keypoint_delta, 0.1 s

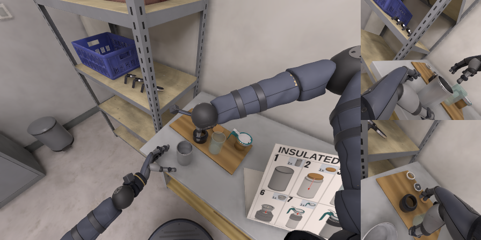R 92 470 365, 0 100 -1, 37 0 93, 80, tips 15 -1 124, 24 94 126, 6 94 125, -10 40 66, -21 39 59. L -46 556 279, 93 19 30, 31 0 -95, 96, tips 15 9 124, 21 -103 125, 4 -103 125, -12 -104 122, -28 -102 103. Camera 616, 0 74 67, 100 0 0

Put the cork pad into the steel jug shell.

R541496537507500493493500507t500500500i500500500m500501500r500500500l500500500 L500500500t500500500i500501500m500500500
